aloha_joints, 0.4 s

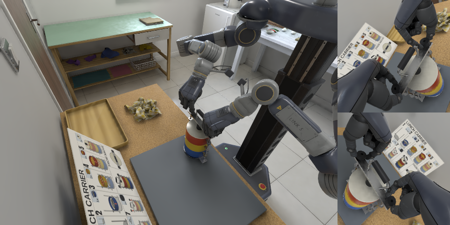R joints 51 67 -83 124 48 -82 44, 424 -106 208, 0 0 -100, 92 39 0, 1, tips 3 33 124, 29 54 125, 6 45 70, -10 42 62, -22 40 56. L joints 34 60 -76 116 43 -85 38, 433 33 207, 0 0 -100, -85 52 0, 11, tips 15 -26 124, 16 -59 126, 6 -45 63, -10 -43 56, -22 -42 51. Torso joints 578. Base. Camera 782 318 707, -37 -62 -69, -87 49 2
[0.593, 1.052, -1.329, 2.029, 0.755, -1.487, 0.661, 0.12, 0.015, -0.026, 0.124, 0.016, -0.059, 0.126, 0.006, -0.045, 0.063, -0.010, -0.043, 0.056, -0.022, -0.042, 0.051, 0.883, 1.170, -1.454, 2.158, 0.831, -1.423, 0.771, 0.01, 0.003, 0.033, 0.124, 0.029, 0.054, 0.125, 0.006, 0.045, 0.070, -0.010, 0.042, 0.062, -0.022, 0.040, 0.056, 0.578, 0.000, 0.000, 0.000]

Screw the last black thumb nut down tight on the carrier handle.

[0.595, 1.051, -1.330, 2.029, 0.755, -1.486, 0.659, 0.00, 0.016, -0.036, 0.122, 0.018, -0.050, 0.123, 0.006, -0.045, 0.063, -0.010, -0.043, 0.056, -0.021, -0.041, 0.051, 0.883, 1.170, -1.454, 2.159, 0.831, -1.423, 0.771, 0.00, 0.016, 0.041, 0.121, 0.020, 0.044, 0.120, 0.006, 0.044, 0.070, -0.010, 0.042, 0.062, -0.022, 0.040, 0.056, 0.578, 0.000, 0.000, 0.000]
